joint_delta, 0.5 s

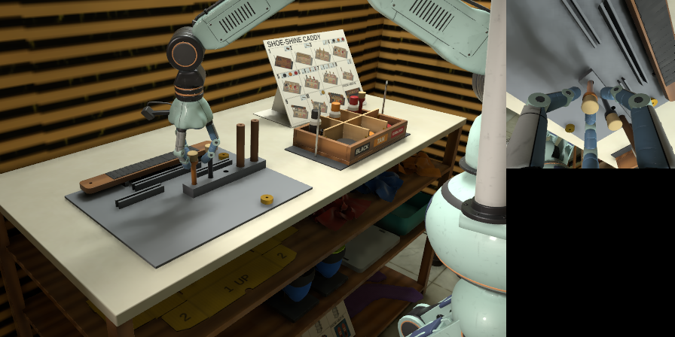R joints -38 46 72 -14 55 113, 489 363 101, 8 -7 -99, 38 -92 10, 35, tips 0 -26 146, 22 13 146, -22 13 146. Torso joints 271. Base. Camera -284 945 527, 64 -64 -43, -70 -71 2

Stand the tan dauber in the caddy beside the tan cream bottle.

R500502500498497501491t500504500i497497500m504498500
